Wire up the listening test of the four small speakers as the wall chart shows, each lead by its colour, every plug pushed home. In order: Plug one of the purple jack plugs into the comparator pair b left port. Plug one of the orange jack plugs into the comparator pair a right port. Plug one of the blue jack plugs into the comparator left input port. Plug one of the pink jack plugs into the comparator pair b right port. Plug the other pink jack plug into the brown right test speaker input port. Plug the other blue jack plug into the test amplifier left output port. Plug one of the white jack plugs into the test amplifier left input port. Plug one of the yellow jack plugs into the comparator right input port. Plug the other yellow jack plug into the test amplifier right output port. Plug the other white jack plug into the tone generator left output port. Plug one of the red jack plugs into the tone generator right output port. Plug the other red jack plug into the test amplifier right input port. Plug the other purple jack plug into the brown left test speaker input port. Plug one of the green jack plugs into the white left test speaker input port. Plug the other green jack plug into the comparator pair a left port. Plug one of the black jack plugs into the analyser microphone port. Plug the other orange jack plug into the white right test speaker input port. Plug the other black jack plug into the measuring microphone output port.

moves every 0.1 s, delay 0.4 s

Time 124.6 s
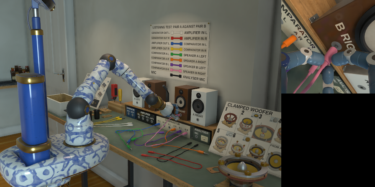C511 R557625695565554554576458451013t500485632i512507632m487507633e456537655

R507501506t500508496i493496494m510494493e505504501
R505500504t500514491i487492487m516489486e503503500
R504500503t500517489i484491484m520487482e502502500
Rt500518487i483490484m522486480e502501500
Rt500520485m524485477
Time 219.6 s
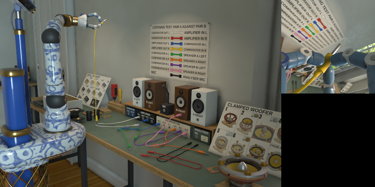C511 R438482727597506524524450417012t500485632i511506632m487508632e385504635

R500506499
R500506499
R500506500m504494496
R500506500
R500506500
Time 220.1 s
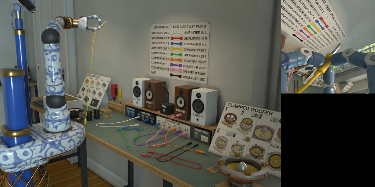C511 R438486727597507524524450417012t500485632i511506632m487508632e385504634

R500506500
R500507500
R500506500
R501505500
R501504500
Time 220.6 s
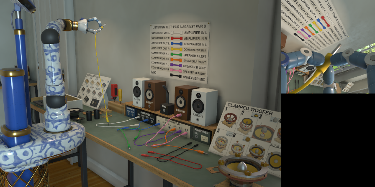C511 R438489727597507524524450417012t500485632i511506632m487508632e385504633

R502505498
R503507495500501501500
R506513492500501502500
R509518489499501503500
R513525484499502503500
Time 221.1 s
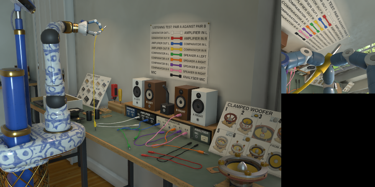C511 R439492727597507524524450417013t500485632i511506632m487508632e385504632

R516531481499503504500i499499499m505493496
R519536478499503505500i499500499m505494496
R520539476499503506500i498499499m505493496e504505480
R521541475499503506500t500506496i498499498m506493495
R523542476499503506500
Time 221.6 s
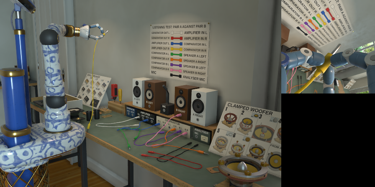C511 R443501722597510522524450417013t500485632i511506632m487508632e385505627

R524541479499502507500
R526541483499501507500
R529540487498500507500i499499500
R531540492498498507500
R532540496499497507500
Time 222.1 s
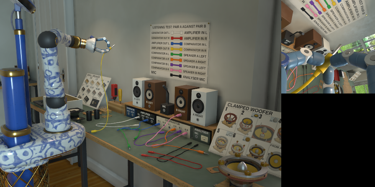C511 R454523709597519517524451416012t500485632i510506631m487508632e386507618

R533540499499496507500e506496512
R532540502498495507500e507495518
R531542504498495507500e506494524
R529543505498494507500i500500501m507492494
R528544506497493507500
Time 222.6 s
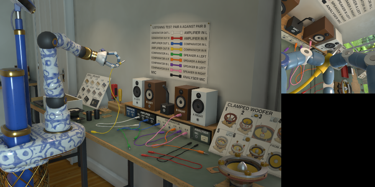C511 R470546703594531517531452418012t500485632i510506631m487508632e386507617

R526545505497493507500
R524546506498493506500
R524546506498493506500
R524546506497493506500
R524547505496493507500e528511548
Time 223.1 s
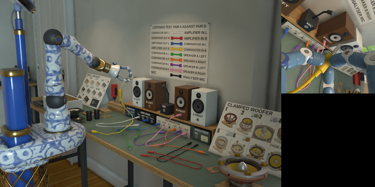C511 R487570706587543524544454423012t500485632i510506631m487508632e389504633

R524549505496493507500
R524549505497493507500
R524548508498492507500
R524547508498492506500
R523544507498493506500
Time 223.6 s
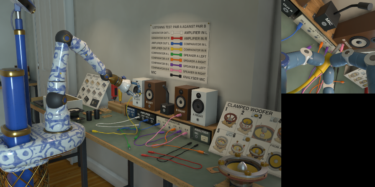C511 R500595709578554532558455432012t500485632i510506632m487508632e398506661

R514527505499495504500
R505508503
Rm505493495
R500500501t500504497i501500500m504494496
hold
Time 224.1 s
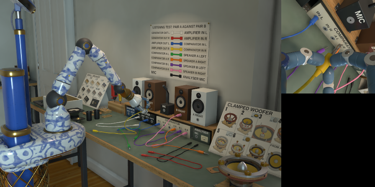C511 R513622712566565537571460442012t500485632i510506632m487508632e423518670

hold
R509520504499497502500t500505497
R519540508497494504500
R525546509497493505500i497499497m505495496
R523540508498494505500i496498497
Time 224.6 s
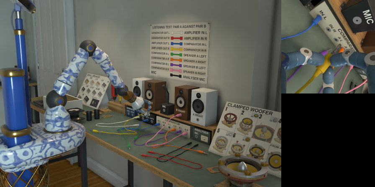C511 R514625712565566538573461444012t500485632i511506632m487508632e426519670

R521533507499495504500t500506496m506494495
R520528508499496503500i498499499m506493494
R516521508499497502500
R512513507499498502500i499500500m506493495
R508507505500499501500
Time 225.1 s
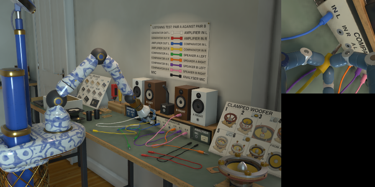C511 R523642716557572540580464452011t500485632i509505630m487508632e443532669

R506503504t500505497i501500501m505494496
Rt500504498i502501502m504495497
Rt500505497m504494496
hold
hold
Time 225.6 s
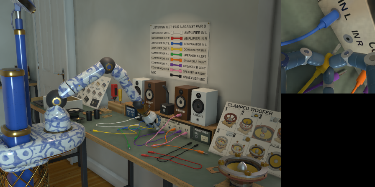C511 R531653720551575542584467457011t500485632i509505630m487508632e453543665

Rt500503498i499500499m504496497
R501499501501500499500m503497498
R503499502502501497500
R503499502503501496500
R503498503503500497500e497501510
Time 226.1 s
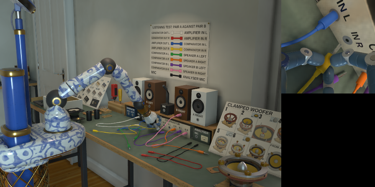C511 R531653720552575542584467457012t500485632i511506631m487508632e454544665

R504498502502500497500
R504499503501501498500
R504500503
R504500503
R504500504
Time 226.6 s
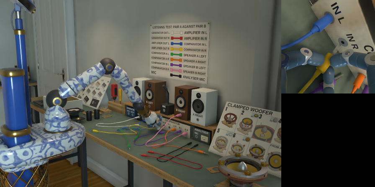C511 R533652722555570545582465455012t500485632i510506631m487508632e453544669

R504499503
R503499502
hold
R500500501
hold
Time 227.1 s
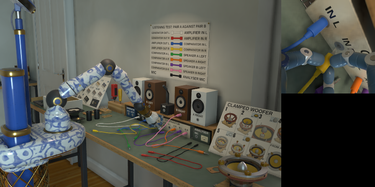C511 R535652723556569544581464454012t500485632i510506631m487508632e453546671

hold
R500499500501499499500i499499499m503495497
R500499500502498498500t500504498m504495497
R501500501502498498500
R503500502i499499499
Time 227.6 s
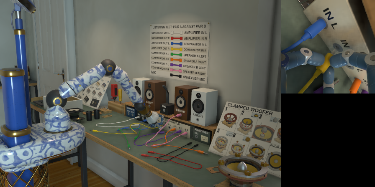C511 R536652724557569544581464454012t500485632i510506631m487508632e453546671

R504500503501499499500
R504500504t500505497i498499499m506494495
R505500504t500506496i497499498m507494494
R505499504t500507496i497498498m508493494
Rt500508495i496498497m510492493
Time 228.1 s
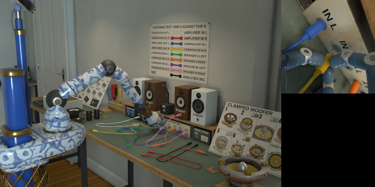C511 R536652724557567547581463455011t500485632i509505630m487508632e454547670

Ri495497497m511492492
Rt500509494m511492491
hold
hold
R500500500t500507496i497498499m509493494
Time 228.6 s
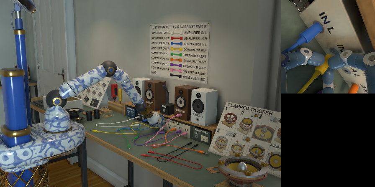C511 R538652726557567548581463455010t500485632i507504628m487508632e455548670

Rt500502499i499499500m503498498
Rt500499500i501500500m499500500
Rt500498500i501501500m499501500
Rt500498500i502501500m498501500
Rt500497500i503502500m498501500
Rt500497500i503502500m497501500
Rt500498500
Ri504502501m499500500
Rt500499500
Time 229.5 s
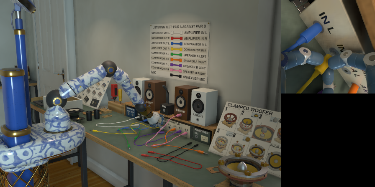C511 R538652726557566548581463455013t500483632i508505628m485509632e455548670

Ri504502502
R498500499501500499500
R496500497503500497500i503502501
R493501494504500494500i502501501
R492501493505500493500i502501502
R493501494505500494500i502501502
R495501495504500495500
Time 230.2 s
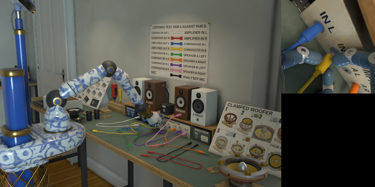C511 R537652725558565549581462454020t500481632i514508630m483509632e455548670

Ri501501501
R499500499
hold
hold
hold
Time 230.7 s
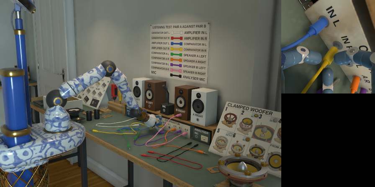C511 R534652722564555554577458451022t500480632i516509632m483509632e453548673

R500500501
R500500501500501500500t500503500i498499500m503499500
Rt500505500i496498500m504498500
Rm504498500
Rt500504500i496498500m504498500
Rt500504500i496498500m504498500
Ri496498500m504498500
